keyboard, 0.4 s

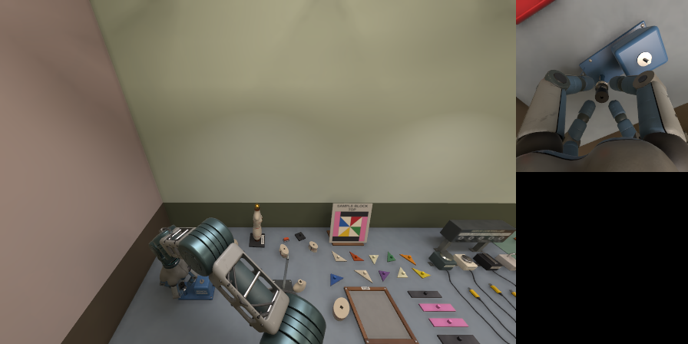R -321 773 383, 0 100 0, 21 0 -98, 40, tips 0 -30 157, 29 0 158, 0 29 158, -29 0 157. Base. Camera 868, 0 51 86, 100 0 0

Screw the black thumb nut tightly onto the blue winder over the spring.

> s1 q34 x7 thumb 0 4 0 index -5 0 0 middle 0 -6 0 ring 6 0 0
